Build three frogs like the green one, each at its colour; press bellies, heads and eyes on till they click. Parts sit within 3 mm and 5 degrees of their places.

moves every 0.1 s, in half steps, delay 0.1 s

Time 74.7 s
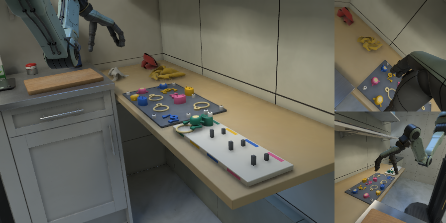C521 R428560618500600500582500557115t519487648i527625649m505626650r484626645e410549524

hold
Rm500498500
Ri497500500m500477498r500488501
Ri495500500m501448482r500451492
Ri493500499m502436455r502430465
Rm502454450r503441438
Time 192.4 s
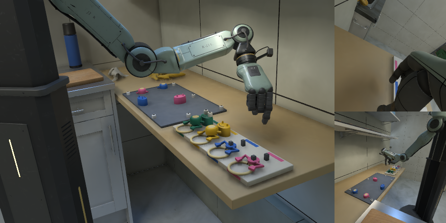C521 R570605500500600500520500402038t520517649i520594650m508553589r487549579e475557512

R494500643503434500500t500501500i500498500
R487500646503434500500t500501500i500501500m500500501
R479500647503434500500t500501500
R470500648503434500500
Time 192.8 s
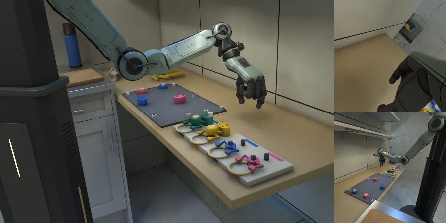C521 R568606532500600500565500424035t520518649i520592650m508552590r487549579e466562521

R461502647503436500500
R455500645503436500500
R447500639503434500500
R439500636502434501500
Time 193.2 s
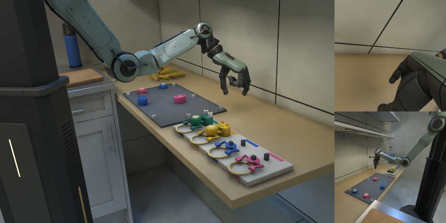C521 R560605565500600499594499465034t520519649i520593650m508553590r487549579e458564527

R435500633502434501500
R429502626503434502500
R425502619503434502500
R424500613503434502500
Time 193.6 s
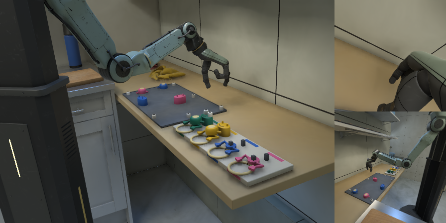C521 R546606594500600499599500516034t520519649i520593650m508553590r487549579e452566531

R423500605503434502500
R420500598503434502500
R420502591503436502500
R421500583503436502500
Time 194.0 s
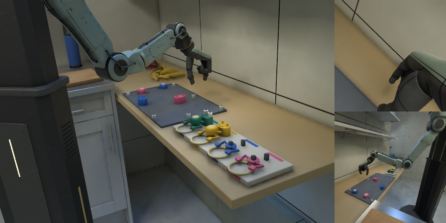C521 R528606618501600499578500563034t520519649i520593650m508553590r487549579e449565535

R420500578502434501500
R423500573502434501500
R425500567502434504500
R424500561502434504500
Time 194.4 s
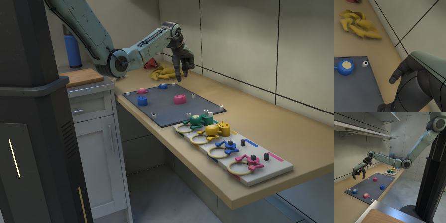C521 R512606634502600499543500590034t520519649i520593650m508553590r487549579e449563541

R429500555500436503500
R432498550500438503500
R444502541500446503500
R459512530500458503500
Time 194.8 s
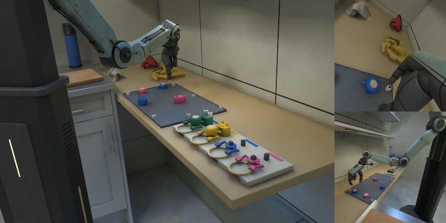C521 R494606649501600500488500599034t520519649i520593650m508553590r487549579e451557550

R477518515500474503500
R489520505500490503500
R497514500500498503500
hold
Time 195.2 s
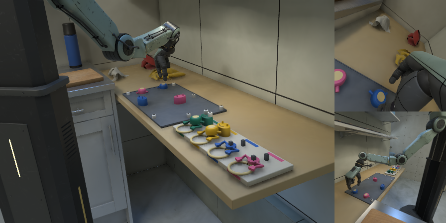C521 R488609653501600500467500594034t520519649i520593650m508553590r487549579e453553555

hold
hold
R500502500
Re500490500
R500502500e500478500
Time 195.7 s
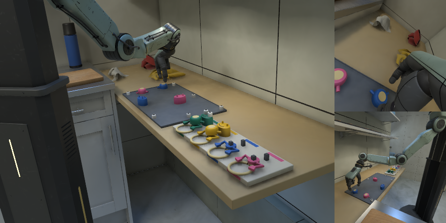C521 R488610653500600500467500594034t520519649i520593650m508553590r487549579e454552555

Re500470500
Re502468501
Re502466501
R500498500e502468501
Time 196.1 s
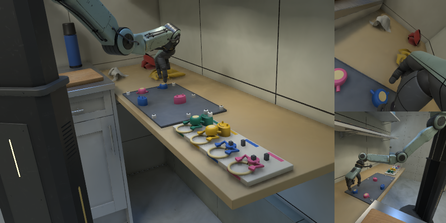C521 R488610653500600500467500594034t520519649i520593650m508553590r487549579e454546556

Re502474501
hold
hold
hold
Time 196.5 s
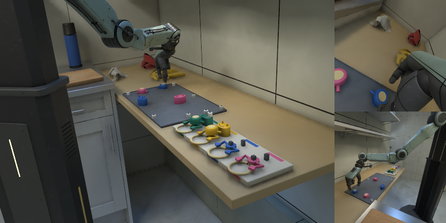C521 R488610653500600500467500594034t520519649i520593650m508553590r487549579e454541556

hold
R500500500
R500510500
R500522500
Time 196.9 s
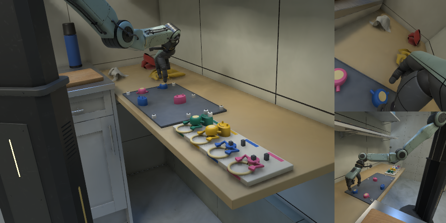C521 R488611653500600500467500594034t520519649i520593650m508553590r487549579e454541556

R500530500
R500532500
R500526500e504488505
R500518500t500502500i500499500e502488504
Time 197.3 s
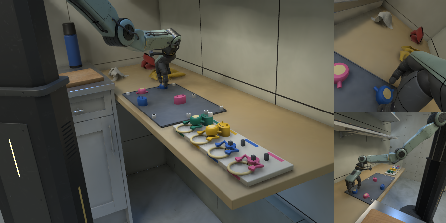C521 R488617653500600500467500594034t520519649i520593650m508553590r487549579e455540557

R500510500t500505500i500495500
hold
R500500500t500504500i500495500
Rt500504500i500495500
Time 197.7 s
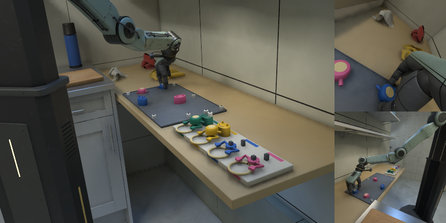C521 R488619653500600500467500594029t520523649i520589650m508553590r487549579e456538558

Rt500504500i500495500
Rt499504500i500495500
Rt500505499i500495499m500500499
Rt501517496i502484496m500500497r500500498
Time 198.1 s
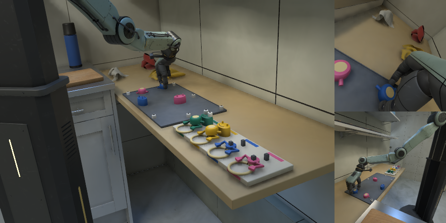C521 R488619653500600500467500594024t519526649i520585650m508553590r487549579e455538558

Rt503529492i504473492m500499496r500500496
R501492498t503532490i505469490m500500496
R502482497500502500500t503532490i505468489m500500496r500500497
R506466485500506500500t503530491i505471491m500500496r500500497
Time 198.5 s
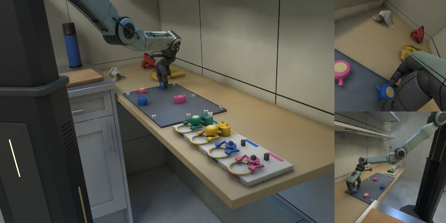C521 R488618653500600500467500595020t519529648i520583650m508552585r487549576e455538558

R507454470500508500500t503522494i504478494m500500496r500500497
R509450460500512500500t503519495i503481495m500500496r500501497
R514454449500516500500t503523494i503478494m500500496r500501497
R517458441500516500500t503526493i503474492m500500496r500501497
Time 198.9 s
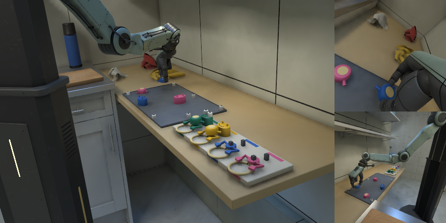C521 R489609647500600501473500596020t519528648i521583650m508553581r487549572e452546550

R521462434499518502500t504530491i505470490r500501497
R525472417499524502500t504532490i505469490m500501498
R529484401497530500500r500501498
R530492393497532500500m500501499
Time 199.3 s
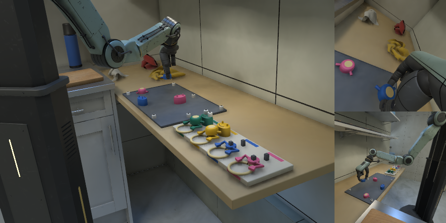C521 R495601629500600501492499600020t520529648i520582650m508553577r487551568e447554537

R531498394499530502500
R530502396499530502500
R530502396498530499500
R531502394498530499500
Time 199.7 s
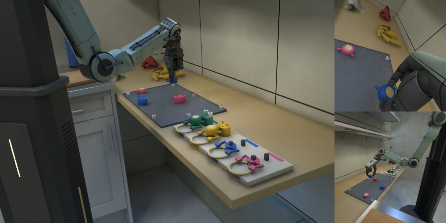C521 R502600606500600501515499599020t520529648i520582650m508554576r487551567e440561522

R531502394497532500500
R531502394497532500500
R532502397497530500500
R532502397499530502500
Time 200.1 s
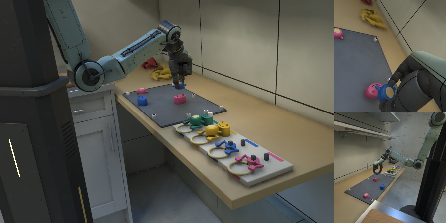C521 R509600583500600501538499592020t519529648i520582650m508554576r487551567e431565510

R531502394500532500500
R531502394498532499500
R531502394497530500500
R530502396497530500500
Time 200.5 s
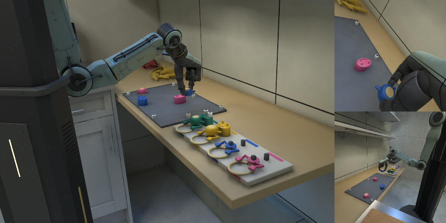C521 R515600563500600502557498582020t520529648i520582650m508554576r487551567e424566503

R530502396497532500500
R533500396498532499500
R531502394498532499500
R531502394497532500500
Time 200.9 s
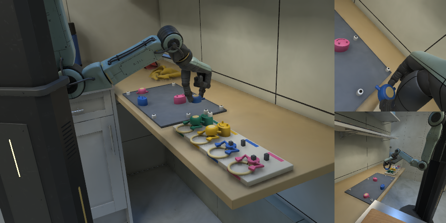C521 R522600537500600502577499564020t519529648i520582650m508554576r487551567e421567501

R531502394497530500500
R533502396497530500500
R533500396497532500500
R531500394498532499500
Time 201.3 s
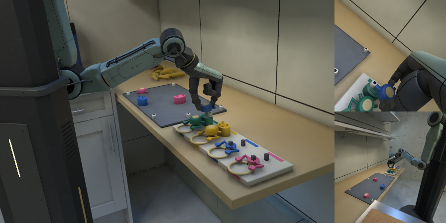C521 R529600514500600501589499545020t519529648i520582650m508554576r487551567e421567499

R531502394498532499500
R531500394497532500500
R533502396497530500500
R532502397498530499500
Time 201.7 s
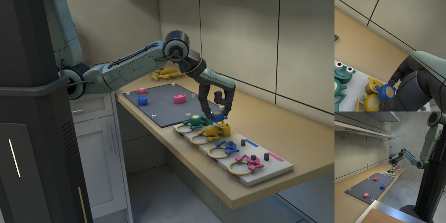C521 R536600491500600501598499522020t520529648i520582650m508554576r487551567e426566497

R527510407498528499500
R521526429497522500500
R513536455497514500500
R508532479
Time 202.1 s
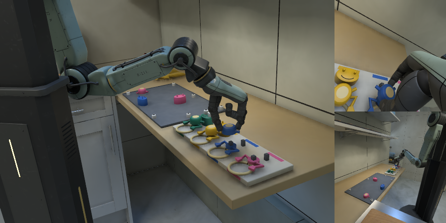C521 R541603474500600501600500505020t520529648i520582650m508554576r487551567e432565494

R502522494498502499500
R500510500
R500504500
hold
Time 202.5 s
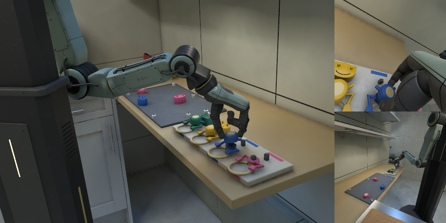C521 R542608471501600501600499502020t520529648i520582650m508554576r487551567e432565494

hold
R497502500498504499500
R497504500498508496500
R497506500498506496500
R497508500
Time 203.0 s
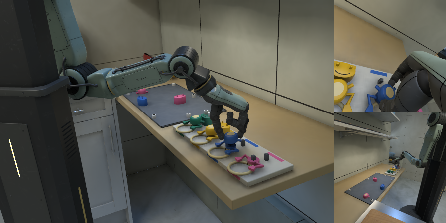C521 R542609471502600500600498499020t520529648i520582650m508554576r487551567e430566494

R500510500t505533490
R500512500
R500508500
hold
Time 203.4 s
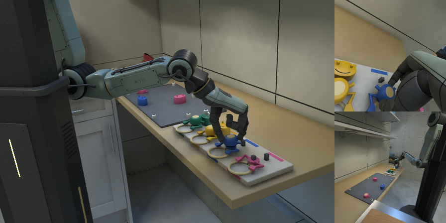C521 R541611471503600499600497498020t520529649i520583650m508554576r487551567e429566495

hold
hold
hold
R500508500t505541484i508460483
R500516500500498500500t505544483i508458482
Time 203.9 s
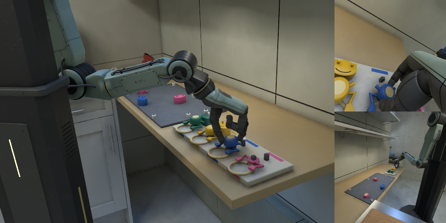C521 R541611471503600499600497498020t521529649i520583650m508554576r487551567e429566495

R500520500t506546482i509456481
R500528500t505546481
R500534500
R500540500
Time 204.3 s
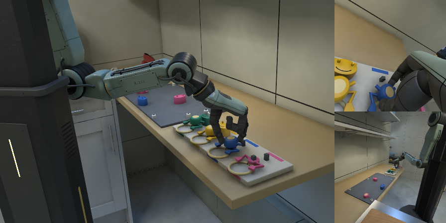C521 R542612471503600499600497499020t521529649i520582650m508554576r487551567e429566495

R500540500
R500538500500498503500
R502524501
R502512501
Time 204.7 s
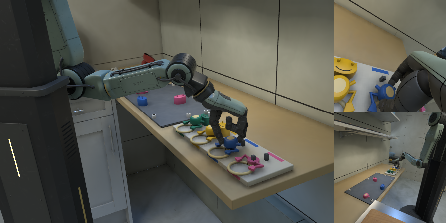C521 R541612471504600499600496499020t521529648i520582649m508554576r487551567e429566495

R502506501
R499500502
hold
hold
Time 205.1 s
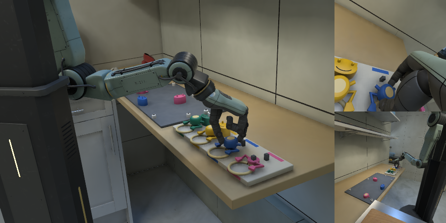C521 R541612471503600499600497500020t521529648i520582650m508554576r487551567e429566495

R500498500
R500496500
R501494498
hold
R500494500
hold
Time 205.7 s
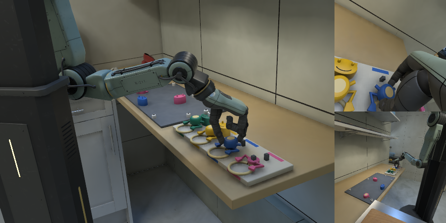C521 R541612471502600499600498500019t521529648i520582650m508554576r487551567e429566495

hold
R500496500t501524493i504476493
R500500500t500501500i500500501
Rt500499500i500501500
hold
Rt500500499i500500499
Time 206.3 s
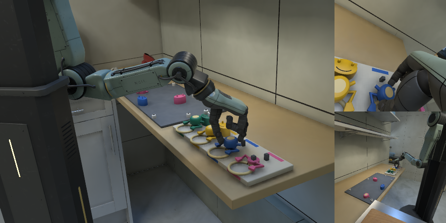C521 R541612471503600499600497500023t521527649i520584650m508554576r487551567e429566495

Ri500501500
Rt500497500i500504500m500500501r500500501
Rt499492500i500509500m500499506r500498506
Rt499493500i500507500m500500507r500499506
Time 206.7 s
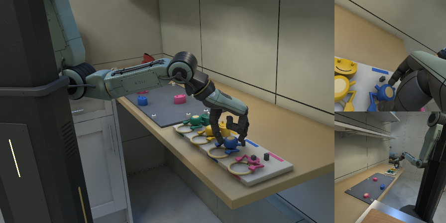C521 R541612471503600499600497500026t521525648i520587650m508554577r487551568e429566495

Rt499497500i500503500m500500507r500499507
R500500500t499501500i500499500m500500507r500499506
R499492502i500498500m499499506r500499505
R497482505500498500500t500499500i500501500r500499503
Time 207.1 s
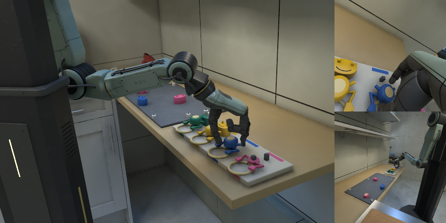C521 R541612471503600499600497500033t520520648i520592650m508553585r487549576e429566495

R489464522500492500500m500500502r500500502
R480454542502486501500
R468462566502478501500t500499500
R459478584500470500500
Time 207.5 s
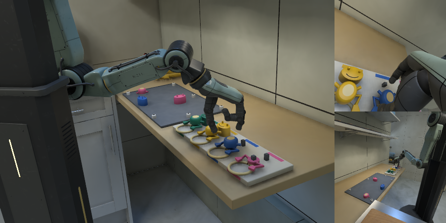C521 R539604476503600500600497505034t520519648i520593650m508553589r487549579e428566495

R455490593500466500500
R455498598500464503500
R455502598500464503500
R454502595502466501500
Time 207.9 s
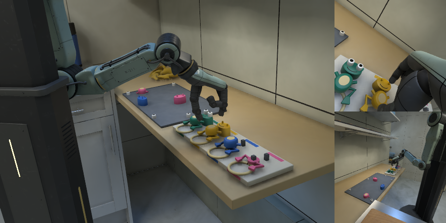C521 R528601498502600499594498533035t520519648i520593650m508553589r487549580e419567499

R454502595502466501500
R455502598502464501500
R455500598503464502500
R455500598503464502500
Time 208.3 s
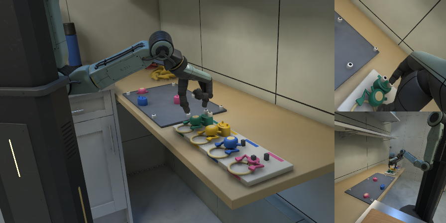C521 R518601520502600500582498557035t520519648i520593650m508553589r487549580e412567500

R453502597502466501500
R453502597502466501500
R455500598502464501500
R455500598502464501500
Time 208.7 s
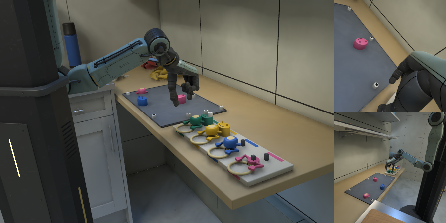C521 R508601541502600500565499576035t520519648i520593650m508553589r487549580e410567499

R455502598502466501500
R456502596502466501500
R456502596502464501500
R455500598502464501500
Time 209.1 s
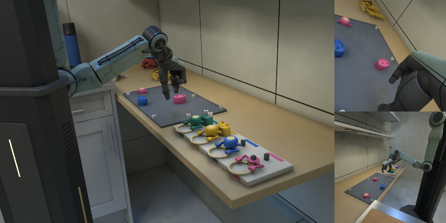C521 R498601562501600500542500591035t520519648i520593650m508553589r487549580e413567499

R453500599502466501500
R455500598503466502500
R455500598503464502500
R455500598502464501500
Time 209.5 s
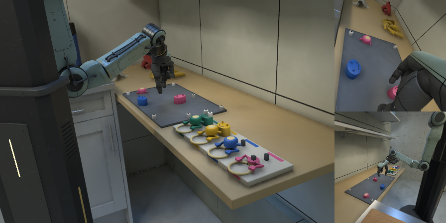C521 R488601584501600500517500599035t520519648i520593650m508553589r487549580e419567503

R455502598502466501500
R453502597502466501500
R453500597502466501500
R455500598502466501500
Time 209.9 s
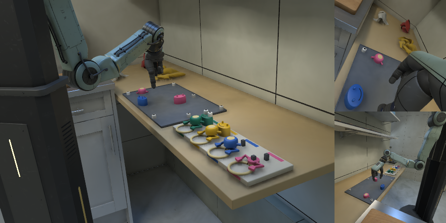C521 R478602605501600500490500600035t520519648i520593650m508553589r487549580e428565513

R455500598502464501500
R455500598502464501500
R457506595500468500500
R460516587500470500500
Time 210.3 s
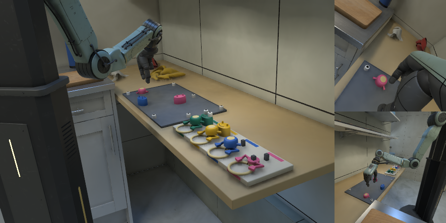C521 R468602627500600500464500593035t520519648i520593650m508553589r487549580e435561528

R468534566502476501500
R480548542502486501500
R490542520502494501500
R498526506503498500500
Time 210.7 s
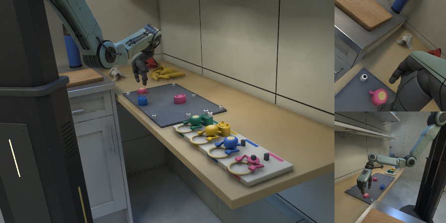C521 R462609639500600499451501587035t520519648i520593650m508553589r487549580e438555541

hold
R500504500
hold
hold
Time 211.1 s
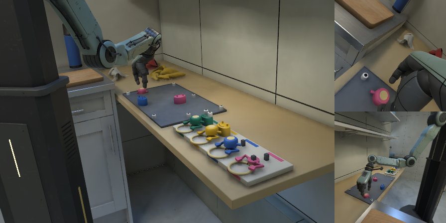C521 R461612639500600500450500587035t520519648i520593650m508553589r487549580e438555541

R500510500
R500518500
R499524502
R499526502
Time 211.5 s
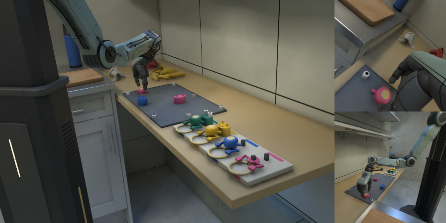C521 R461615640500600500450500587035t520519648i520593650m508553589r487549580e438555541

R500522500
R500514500t500502500i500498500
R500508500t500505500i500495500
R500504500
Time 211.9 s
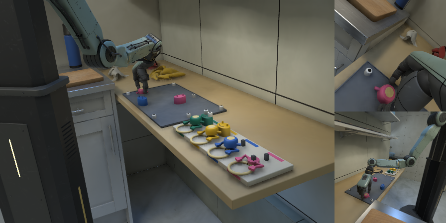C521 R461619640500600500450500587033t520520648i520592650m508553589r487549580e439555541

Rt500504500i500495500
Rt500503500i500495500
Rt500503500i500495500
Rt500503500i500495500
